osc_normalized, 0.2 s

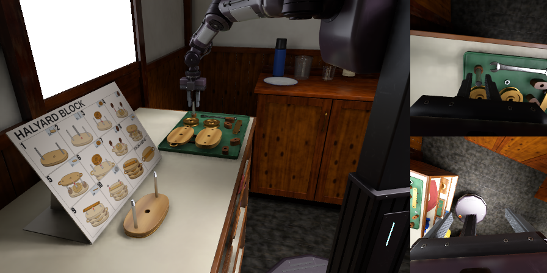R 457 -165 1242, 0 0 -100, 0 -100 0, 110. L 600 432 928, 0 -1 -100, -41 -91 1, 26. Base. Camera -689 613 1371, 89 -16 -42, -18 -98 0

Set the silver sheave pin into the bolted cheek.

[0.000, 0.000, 0.000, 0.000, 0.000, 0.000, -1.00, -0.006, -0.004, -0.030, 0.000, 0.000, 0.000, 0.53, 0.000, 0.000, 0.000]
